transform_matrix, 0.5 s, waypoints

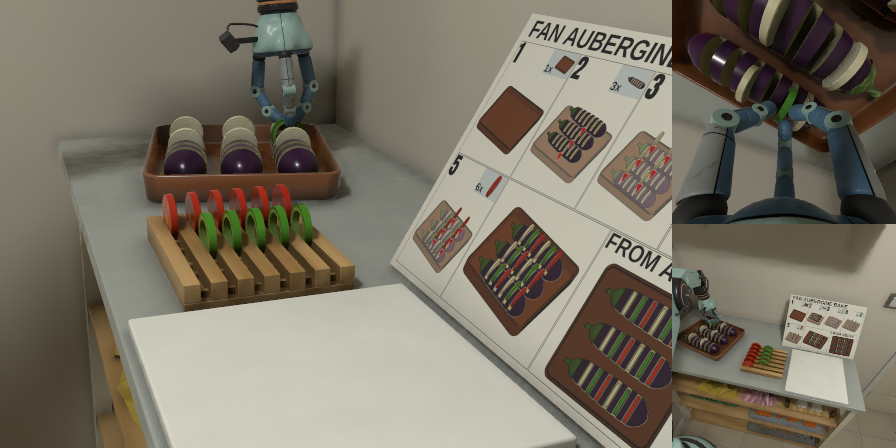R 634 228 78, 6 -15 -99, 21 97 -13, 15, tips 0 -19 147, 11 8 145, -11 8 145. Base. Camera 246 -970 346, 34 88 -33, 93 -36 2
matrix: -0.976 0.208 0.058 0.634 0.197 0.969 -0.150 0.228 -0.088 -0.135 -0.987 0.078; gripper: 0.015; thumb: 0.000 -0.019 0.147; index: 0.011 0.008 0.145; middle: -0.011 0.008 0.145
base: 0.000 0.000 0.000

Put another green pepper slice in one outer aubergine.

matrix: -0.976 0.208 0.058 0.634 0.197 0.969 -0.150 0.228 -0.088 -0.135 -0.987 0.087; gripper: 0.026; thumb: 0.000 -0.022 0.146; index: 0.018 0.010 0.147; middle: -0.018 0.011 0.147
